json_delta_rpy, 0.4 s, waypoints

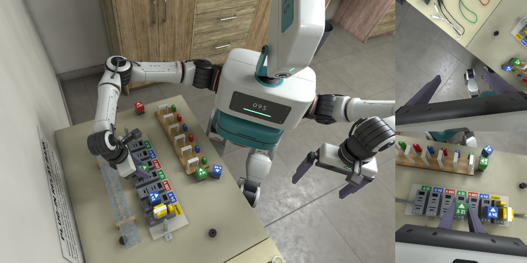R 424 -328 96, -28 29 -91, 72 69 0, 34. L 382 220 280, 0 0 -100, 0 -100 0, 128. Base. Camera 826 -85 952, -60 -10 -80, -30 95 10

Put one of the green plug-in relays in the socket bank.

{"right": {"position": {"x": -2.6, "y": 0.9, "z": -9.9}, "rotation": {"roll": 0.1, "pitch": 0.0, "yaw": 0.9}, "grip": 0.19}, "left": {"position": {"x": -0.2, "y": -0.1, "z": 0.0}}}
